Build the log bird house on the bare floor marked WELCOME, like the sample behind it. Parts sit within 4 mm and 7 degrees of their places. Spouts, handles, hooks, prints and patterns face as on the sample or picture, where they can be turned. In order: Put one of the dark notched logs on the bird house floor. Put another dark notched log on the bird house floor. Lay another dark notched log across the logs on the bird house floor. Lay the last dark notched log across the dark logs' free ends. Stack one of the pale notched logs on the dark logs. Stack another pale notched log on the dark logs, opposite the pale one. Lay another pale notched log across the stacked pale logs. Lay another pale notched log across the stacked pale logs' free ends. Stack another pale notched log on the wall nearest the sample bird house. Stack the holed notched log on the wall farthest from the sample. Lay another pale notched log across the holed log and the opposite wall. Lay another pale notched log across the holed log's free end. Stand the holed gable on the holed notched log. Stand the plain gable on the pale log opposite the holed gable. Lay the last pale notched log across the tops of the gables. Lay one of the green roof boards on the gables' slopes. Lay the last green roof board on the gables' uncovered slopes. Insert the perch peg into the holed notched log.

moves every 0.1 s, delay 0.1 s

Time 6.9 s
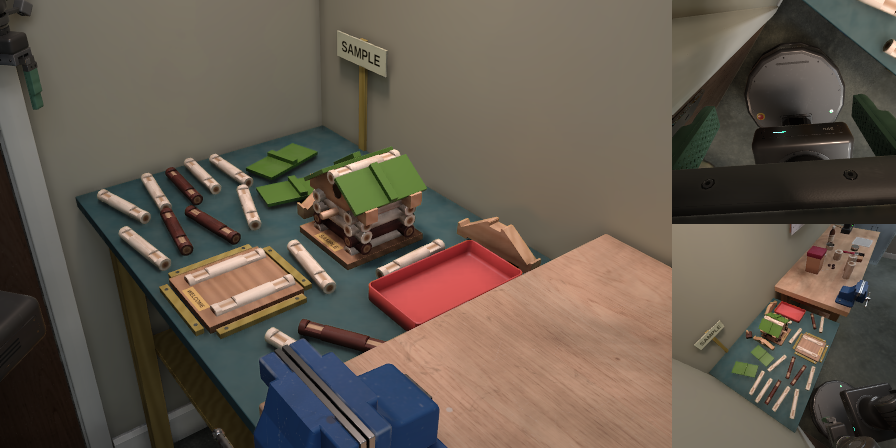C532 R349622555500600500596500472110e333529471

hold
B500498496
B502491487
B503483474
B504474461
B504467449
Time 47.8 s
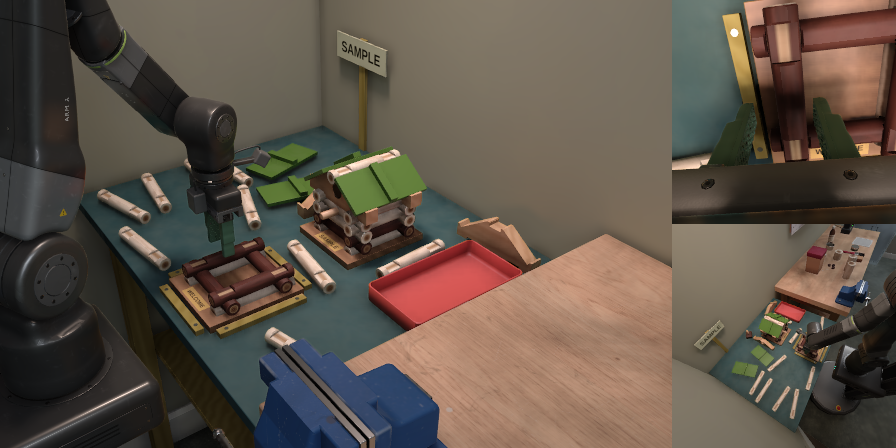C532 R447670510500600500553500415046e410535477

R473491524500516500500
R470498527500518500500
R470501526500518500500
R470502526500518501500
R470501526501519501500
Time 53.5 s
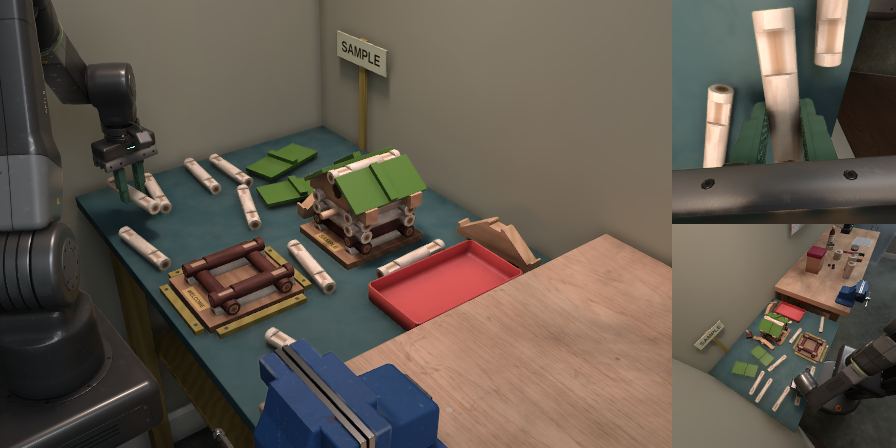C532 R401670550500600500431500428024e389539493

R533495458500504500500
R533495459500504500500
R533495459499504499500
R533496459499504499500
R533496459500504500500
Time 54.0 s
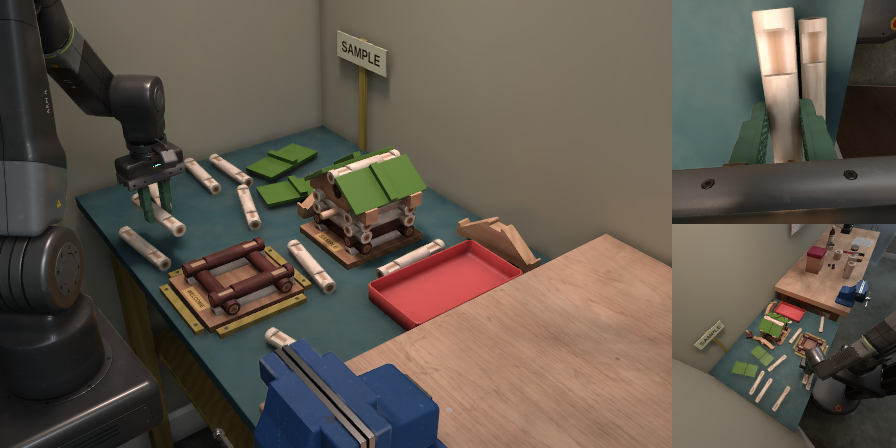C532 R418667527499600500425500434024e396534477

R533495459500504500500
R533495459499504499500
R533496459499504499500
R533496460500504499500
R530499464500503499500
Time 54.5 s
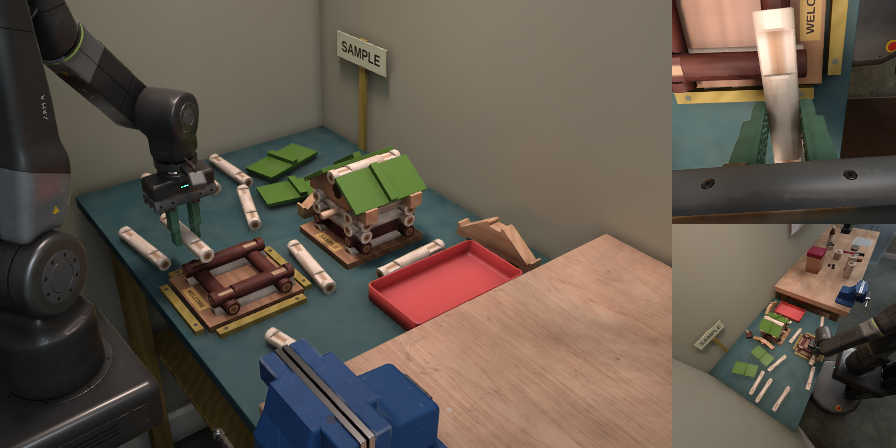C532 R435665504499600501420500440024e400531464

R525503470499503500500
R515508482
R507512493
R502508499
hold
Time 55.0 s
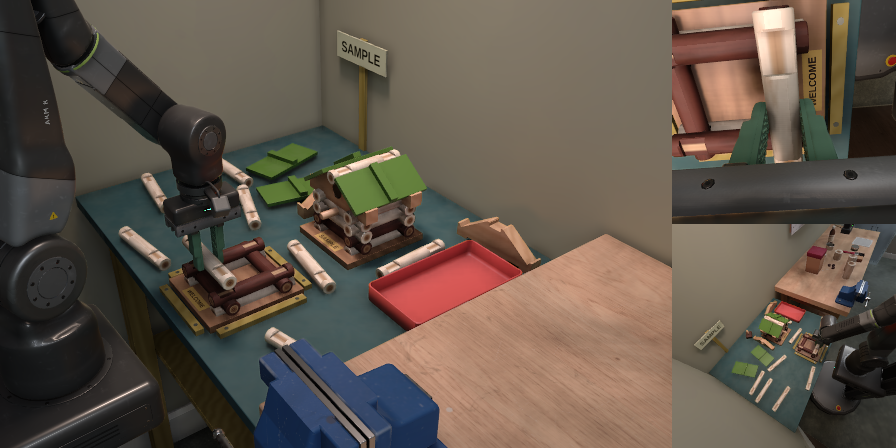C532 R446668491499600500418500443024e405531463

R500500500
hold
hold
R500504500500500499500
R500509499
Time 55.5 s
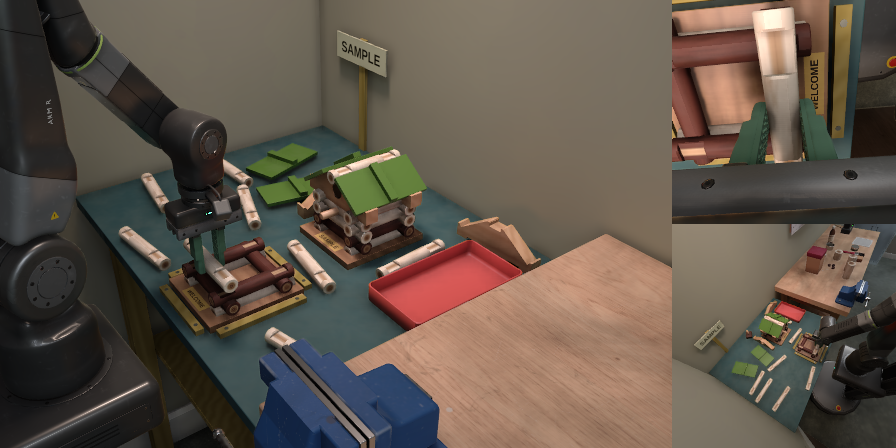C532 R446669491499600500418500443024e406531464

R500510499
R500509500
R500508500
R499507500500500500522
R500504500
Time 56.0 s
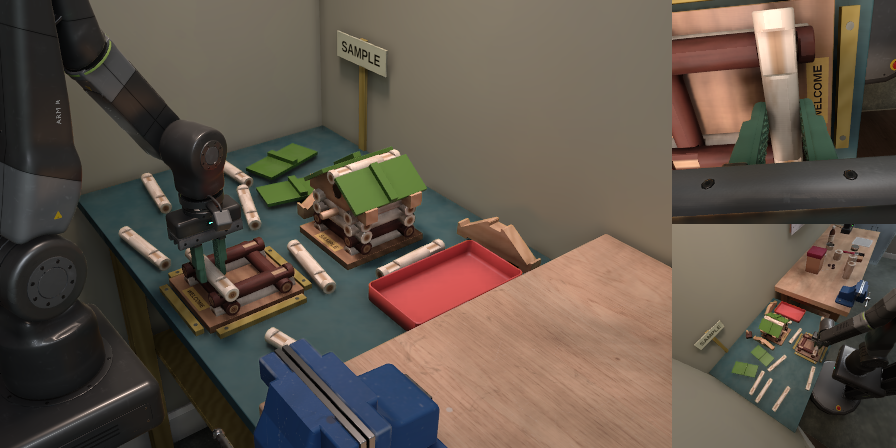C532 R446674491500600500418500443024e410533470

hold
hold
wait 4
R499500500
hold
hold
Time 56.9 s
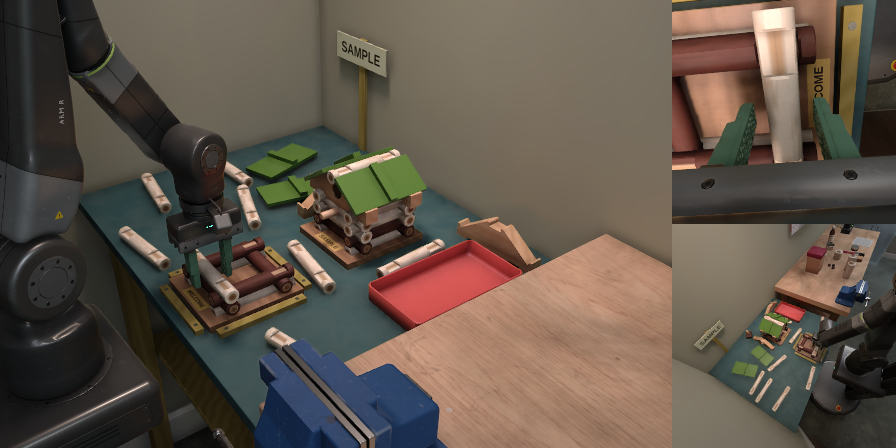C532 R446675491500600500418500443046e410533470

hold
R500493500
R499484501
R494476504
R488472510500499500500
R477479520500498500500
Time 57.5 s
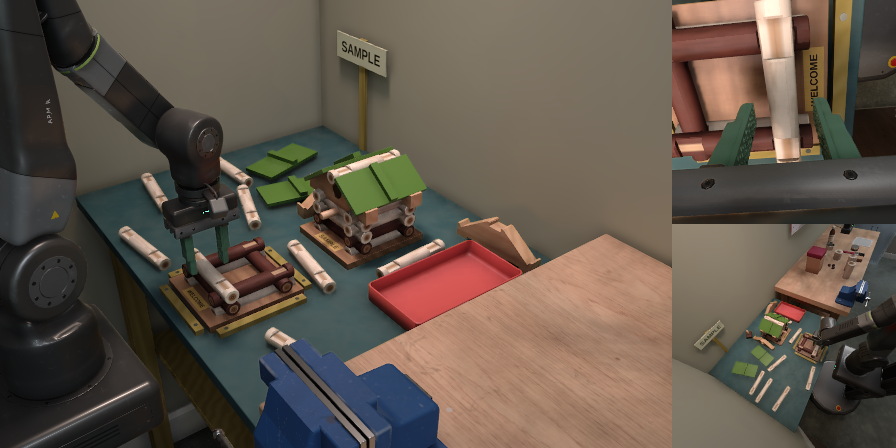C532 R444667492500600500418500443046e405531464

R468490528500497500500
R464497532500496500500
R463500533500496501500
R463502534500496501500
R463502534501496501500
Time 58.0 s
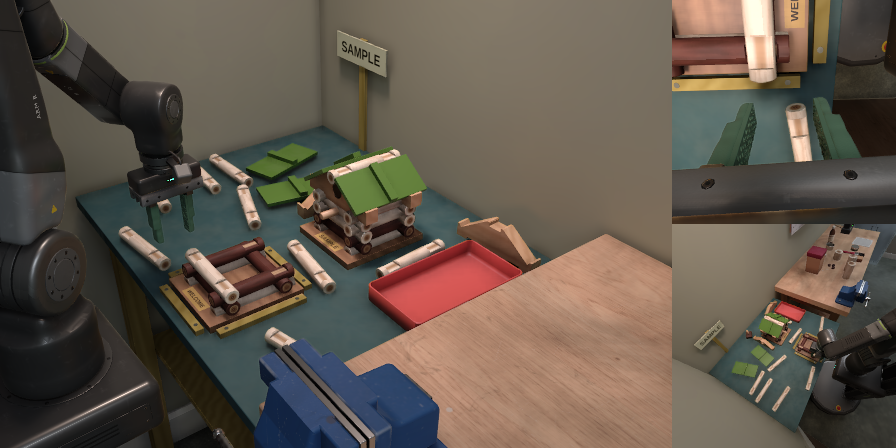C532 R427663509501600500422500438046e397530461

R463503533501497501500
R465506531500497501500
R472515525500497501500
R482523517
R491522508501499500500
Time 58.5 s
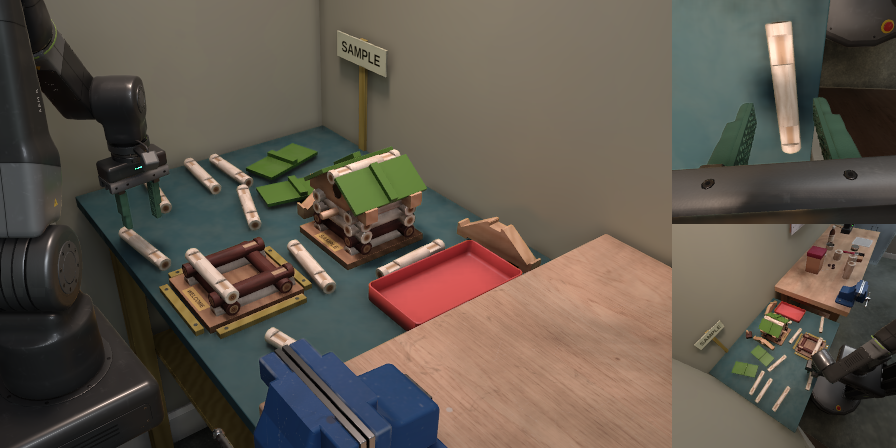C532 R410668525500600499425500433046e393532473

R497516503
R500509500
hold
hold
hold
hold
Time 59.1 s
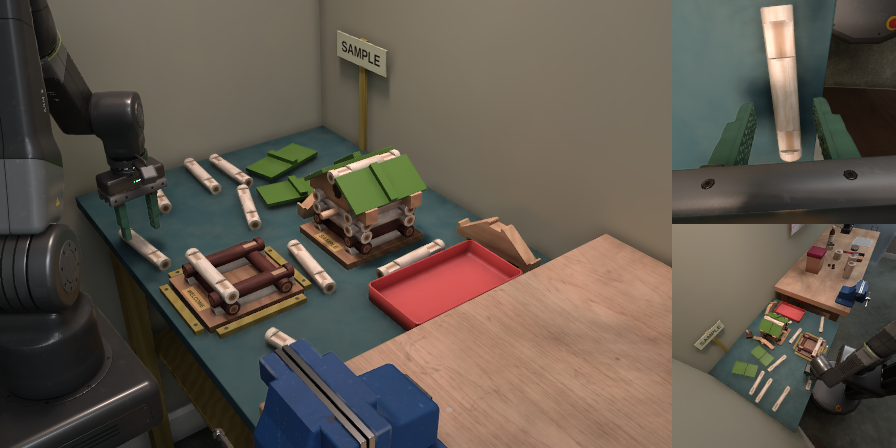C532 R408674527500600500426500433046e392535482

R500506499
R500513499
R500518499
R500519499
R500516499
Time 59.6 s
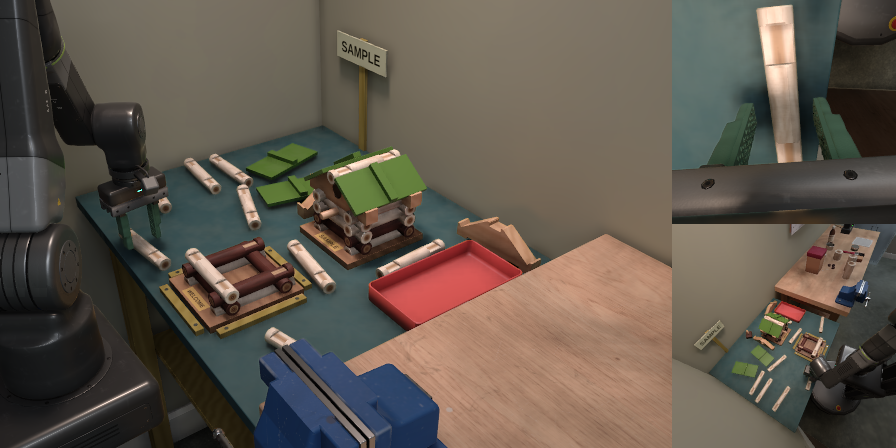C532 R408680527500600500426500433046e392537488

R501511499
R501506499
hold
hold
R500499499500500501460
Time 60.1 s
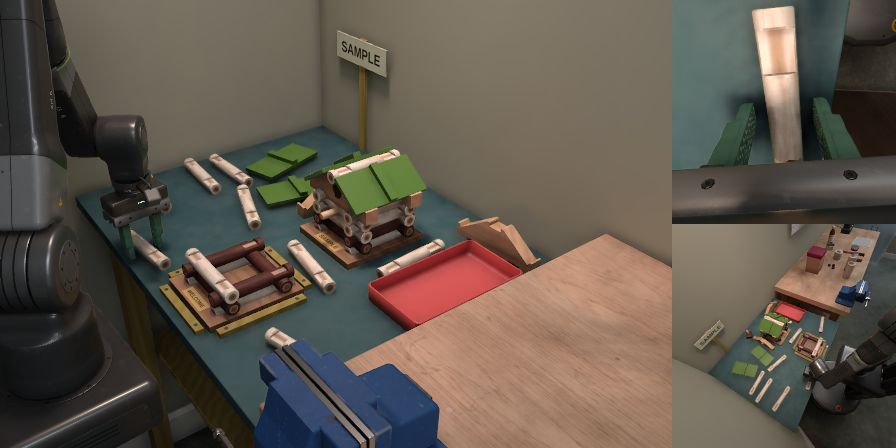C532 R408684526500600500426500433046e392540495

R500499500500500501460
R500499500500500500460
hold
hold
R501500499500500500470
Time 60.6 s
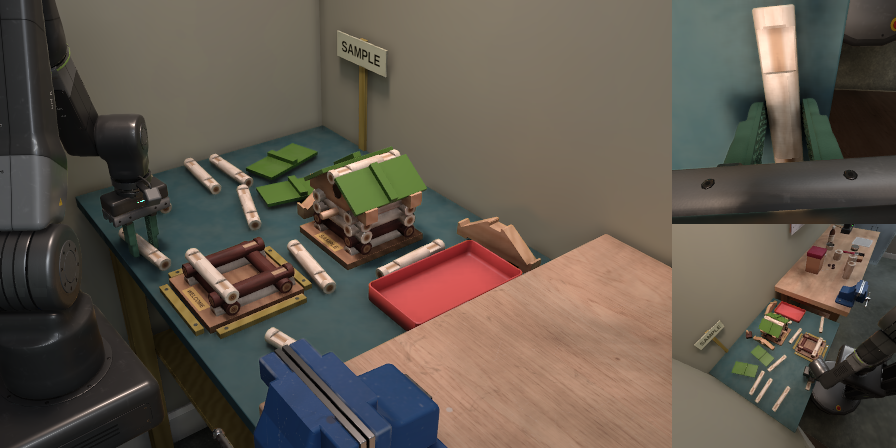C532 R408684527500600500426500433025e392540494

hold
R500500499
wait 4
R501492499
R501483499
R502472498
R506464497
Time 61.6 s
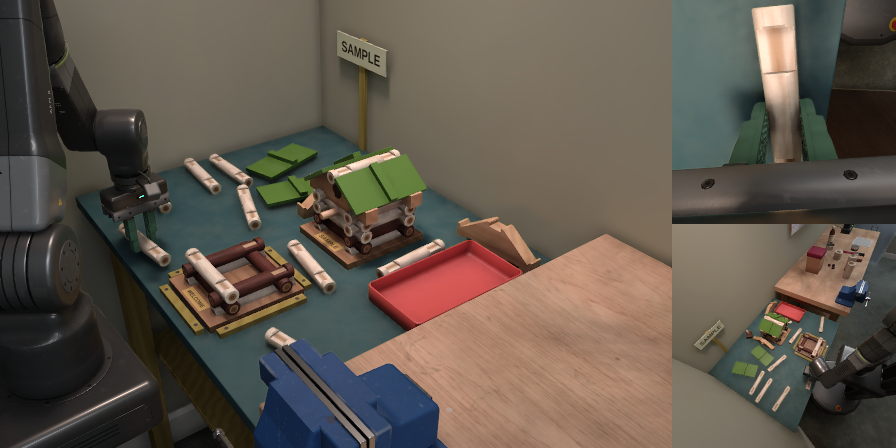C532 R408681526500600500426500433024e392538490

R516461494500501500500
R527464491500502500500
R538475487500503500500
R546488485500503500500
R549497484500503499500
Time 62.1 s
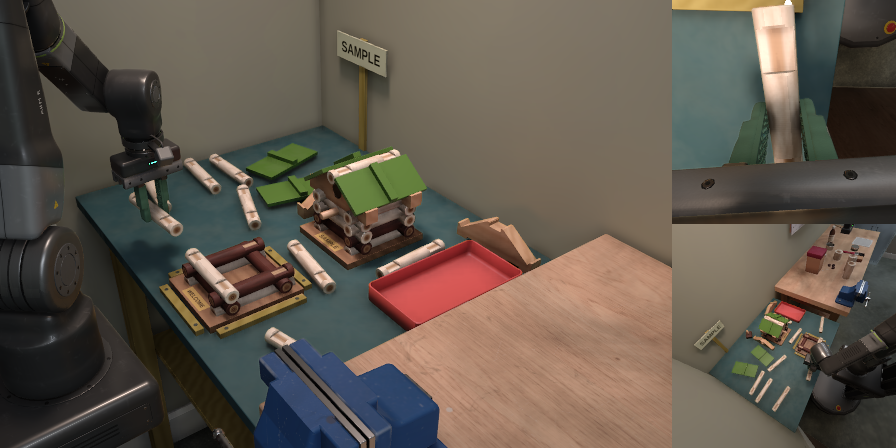C532 R419662522499600501424500435024e396532469

R550501483499503499500
R550503483499503499500
R550504483500503499500
R549504483500503499500
R548504484500503499500
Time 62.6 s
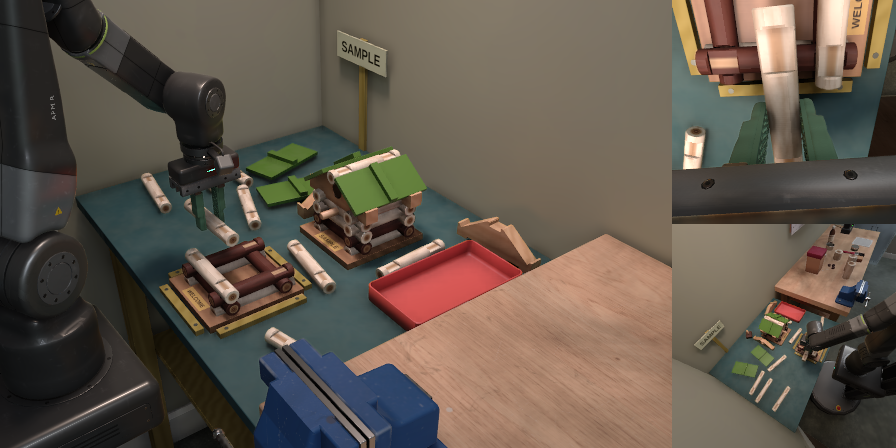C532 R446662513499600501420500439024e405532470

R543506486499503499500
R535509488499502499500
R521513493
R509514497
R502508499
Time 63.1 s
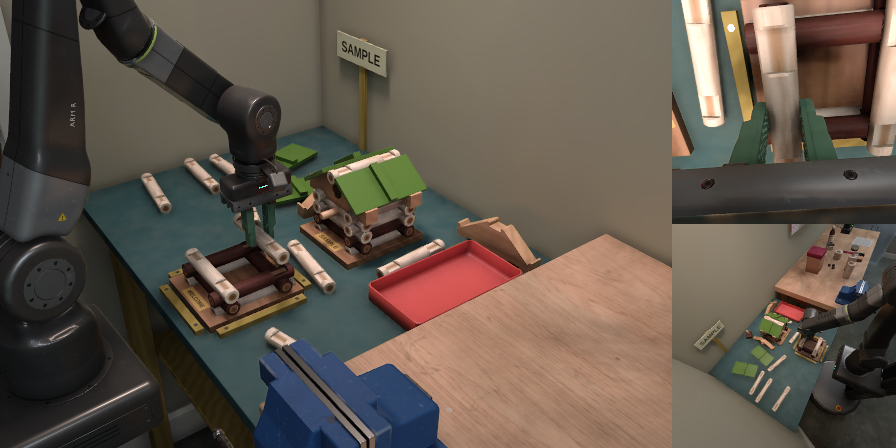C532 R466666505500600500418500443024e417536474

R499502499
hold
hold
R499504500
R499509500
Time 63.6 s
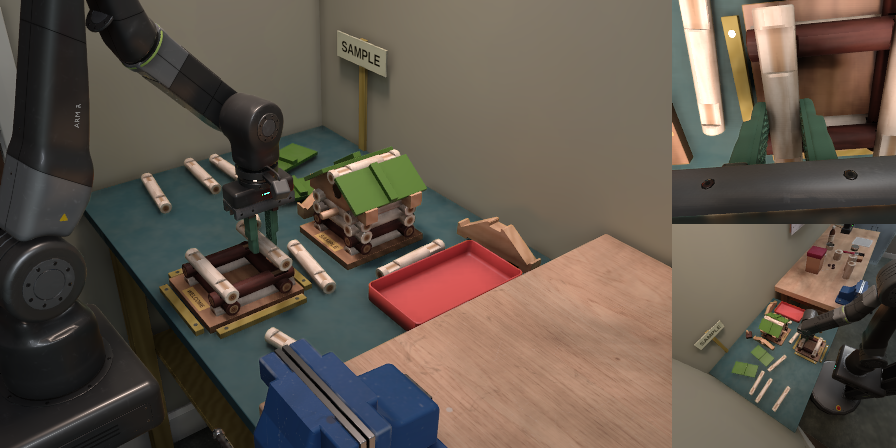C532 R467669505500600500418500443024e419536476

R499511500
R500509500
R500507500
R499506500500501500522
R499504500
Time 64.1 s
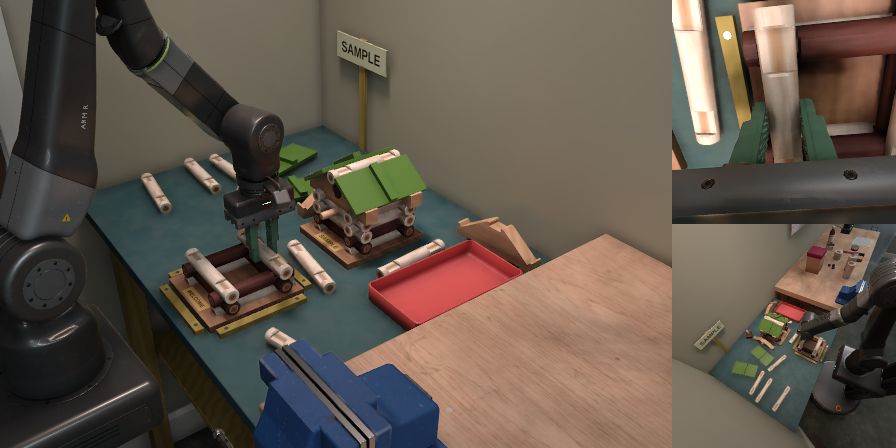C532 R466674505500600500418500443024e422539480

hold
hold
hold
hold
hold
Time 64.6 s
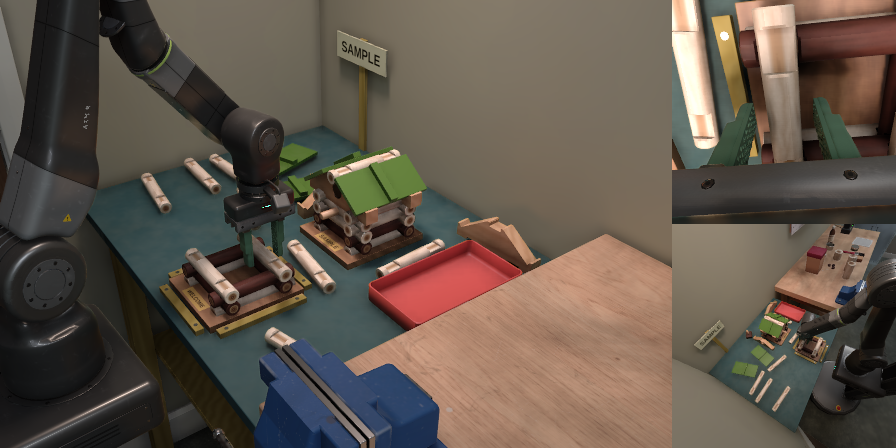C532 R466675505500600500417500444046e422539480

hold
R500491499
R500482498
R503474490501499500500
R507471480500497500500
R513480467500495500500
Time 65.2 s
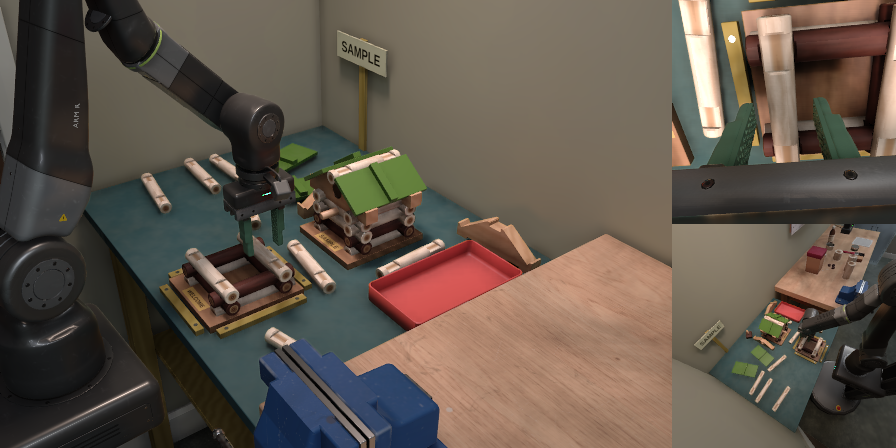C532 R467666503500600501418500443046e418536475

R517492456500494500500
R519499451500494500500
R520501450500494500500
R520502450499494500500
R519502450499493500500
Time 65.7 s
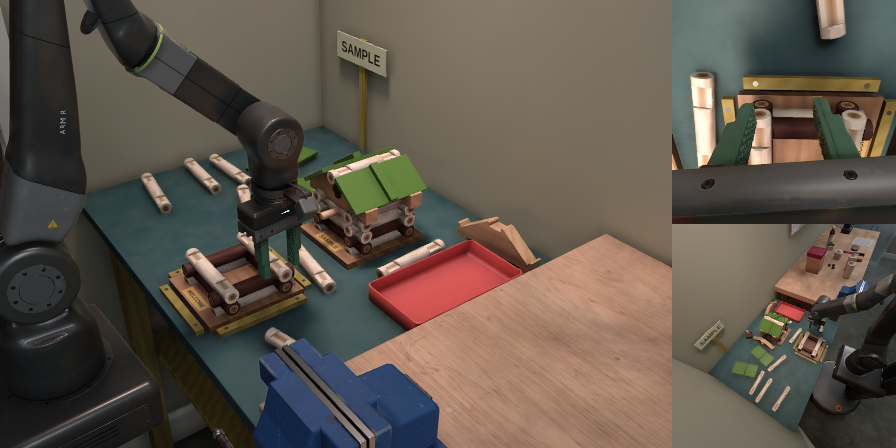C532 R478663475499600501426500433046e420534462

R519502450499493499500
R519505451499494499500
R515514461499495500500
R511523472499496500500
R506523485
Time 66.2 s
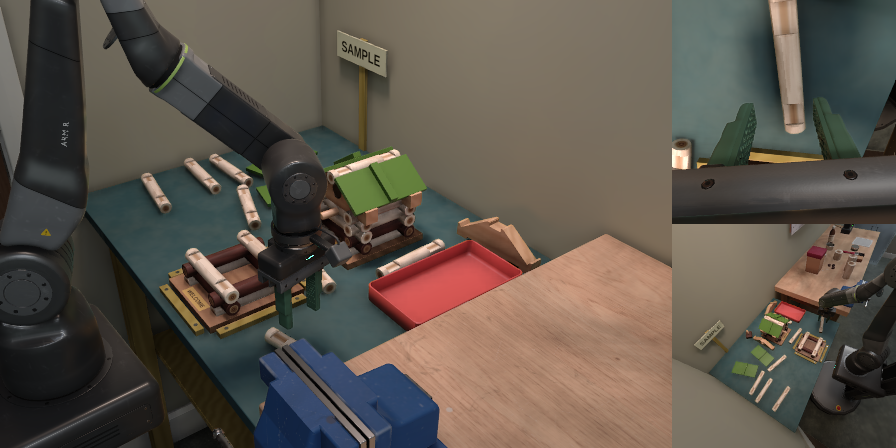C532 R485668454499600501433500426046e427535456

R501517495
R499509500
hold
hold
hold
hold
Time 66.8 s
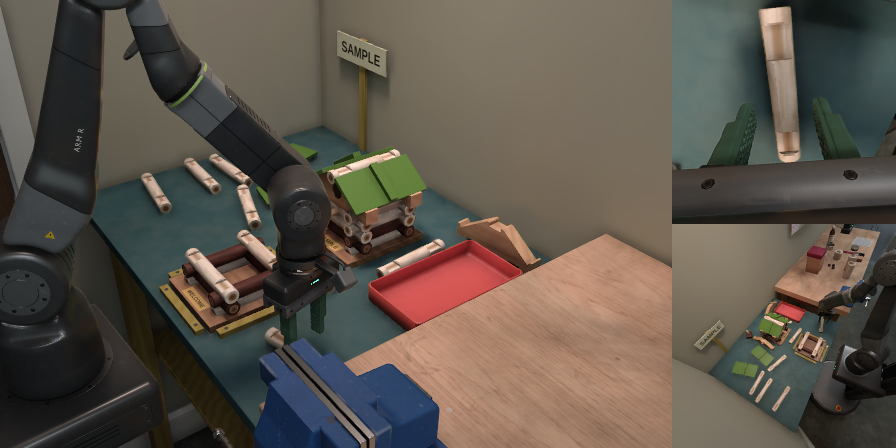C532 R486674451500600500434500425046e435538456

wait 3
R499506500
R499513500
R499517501
R499518501
R499516500
R499512500
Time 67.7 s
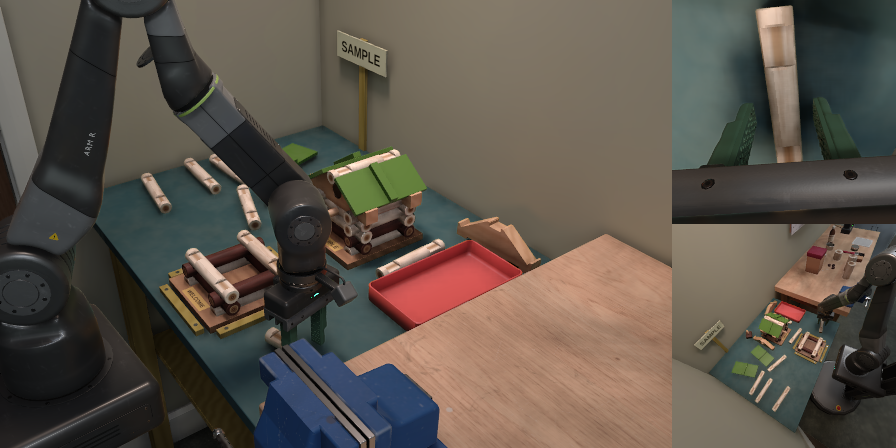C532 R486681451500600500434500425046e442541458

R499506500
hold
hold
R499499500500500499460
R499499500500500500460
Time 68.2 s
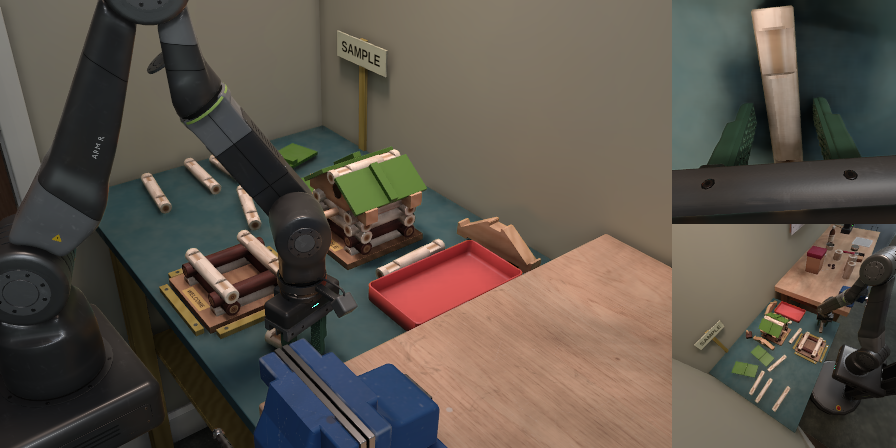C532 R486684451500600500434500425046e445543459

R499499500500500500460
R500499500500500500462
hold
hold
R499500500
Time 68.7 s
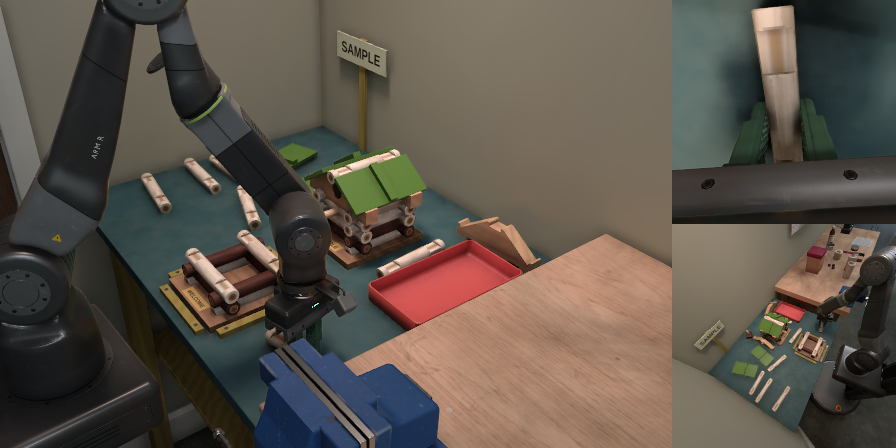C532 R486684451500600500434500425024e445543459

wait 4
R499492500
R499483501500499500500
R497473503500497500500
R495467506500493500500
R491469511500488500500
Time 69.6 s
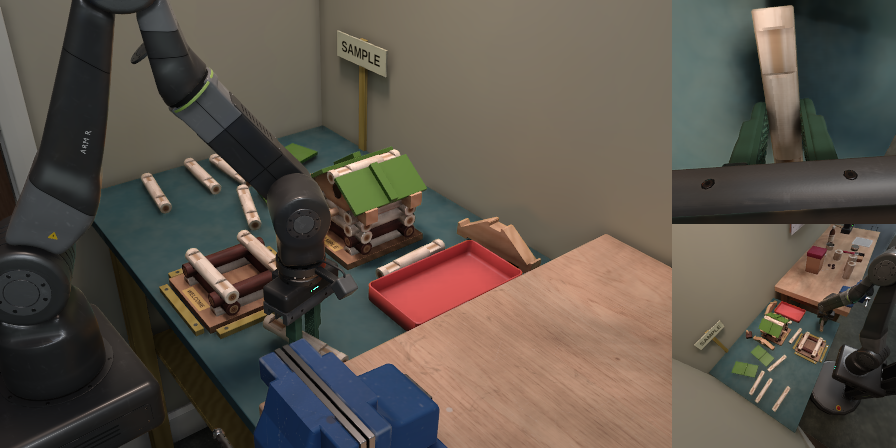C532 R486676452500600500436500423024e438540457

R488476515500484500500
R488484517500483500500
R488489517500482500500
R488493517500482500500
R488495517501482500500
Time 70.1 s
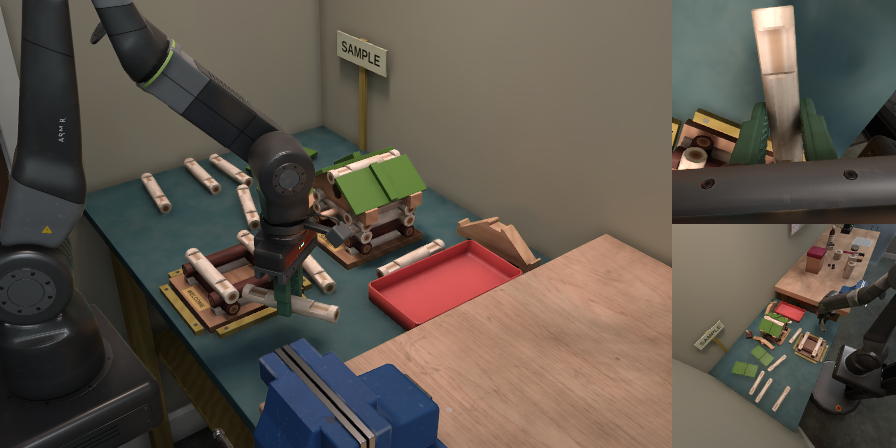C532 R480665461500600500463500407024e424534458

R488496517501482500500
R488497517500482500500
R488497517500482500500
R489496517500482500500
R489496516500482500500
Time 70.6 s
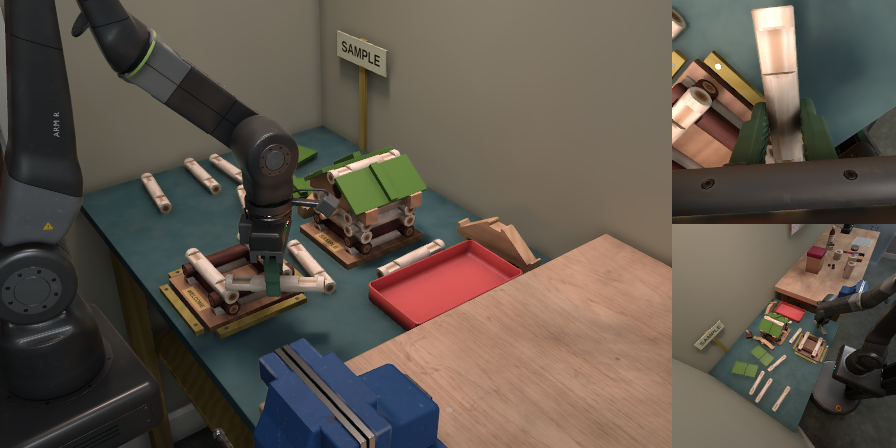C532 R474663470500600500497500400024e418533459

R488497516500482500500
R488497517500482500500
R488497517501482500500
R488497517501482500500
R489497517500482500500
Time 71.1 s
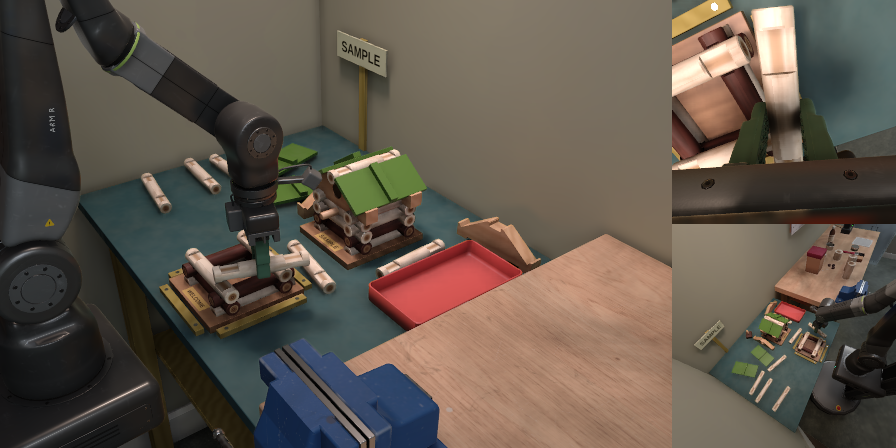C532 R468662480500600500531500405024e413532460

R489500517500483500500
R489504516500484500500
R492509511500488500500
R496511505500494501500
R499507501
